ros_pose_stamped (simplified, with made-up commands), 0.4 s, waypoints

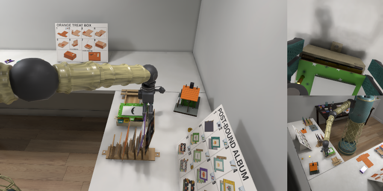R 998 -341 905, -1 -1 -100, -66 -75 1, 109. Base. Camera 526 -903 1603, 48 61 -63, 78 -62 -1
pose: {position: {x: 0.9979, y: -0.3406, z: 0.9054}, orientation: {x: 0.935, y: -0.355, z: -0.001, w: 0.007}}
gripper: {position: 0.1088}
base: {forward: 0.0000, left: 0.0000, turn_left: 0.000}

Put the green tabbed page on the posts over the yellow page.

pose: {position: {x: 0.9982, y: -0.3409, z: 0.9010}, orientation: {x: 0.935, y: -0.355, z: -0.002, w: 0.001}}
gripper: {position: 0.0992}
